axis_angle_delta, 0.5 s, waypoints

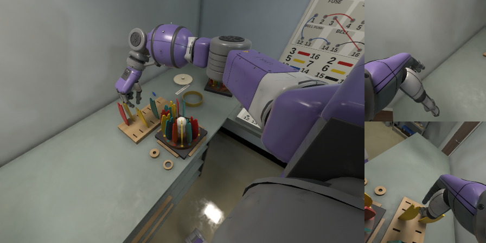R 558 -181 178, 1 -3 -100, -7 100 -3, 2, tips 15 34 124, 16 60 125, 7 43 74, -10 40 66. L 448 270 412, 0 0 -100, -100 0 0, 96, tips 15 12 123, 21 -106 124, 4 -106 125, -13 -107 122. Base. Head -41 49. Camera 113 -51 558, 49 -42 -76, -65 -76 0

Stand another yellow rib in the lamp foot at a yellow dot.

right position: 0.0 0.0 -2.8; rotation: -0.50 -0.85 0.17 0.3; gripper: 0.0; thumb: 0.0 0.6 0.0; index: 0.0 -0.7 0.0; middle: 0.0 0.0 0.0; ring: 0.0 0.0 0.0
left position: 0.0 0.0 0.0
base: 0.0 0.0 0.0
